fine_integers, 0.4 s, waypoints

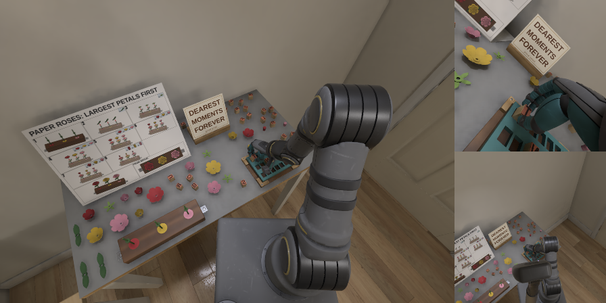R 430 62 51, 4 13 -99, 84 54 10, 15, tips 13 26 104, 20 54 105, 5 53 105. Base. Head 1 57. Camera 9 160 737, 54 1 -84, 1 -100 0
42962,6210,5130,-14841,-27329,-2019,1511,1250,2569,10399,1995,5350,10515,492,5330,10535,0,0,0,143,9990

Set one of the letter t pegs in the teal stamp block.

42963,6534,4284,-14971,-27578,-404,39,1304,3763,10024,1913,4724,10329,465,4629,10265,-1,-3,-1,143,9988
